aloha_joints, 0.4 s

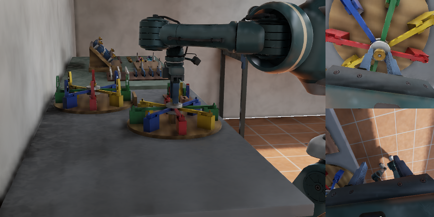R joints 97 46 -91 93 -86 93 -106, 499 -235 178, 1 0 -100, -46 -89 0, 69. L joints 91 39 -98 93 -89 83 116, 496 180 96, 0 1 -100, -88 47 0, 34. Torso joints 366. Base. Camera -636 1100 427, 77 -59 -24, -61 -79 0
[1.592, 0.674, -1.715, 1.616, -1.562, 1.445, 2.020, 0.31, 1.688, 0.807, -1.594, 1.623, -1.497, 1.623, -1.842, 0.63, 0.366, 0.000, 0.000, 0.000]

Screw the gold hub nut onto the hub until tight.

[1.585, 0.676, -1.705, 1.615, -1.563, 1.449, 2.416, 0.31, 1.687, 0.808, -1.594, 1.623, -1.497, 1.623, -1.842, 0.63, 0.366, 0.000, 0.000, 0.000]
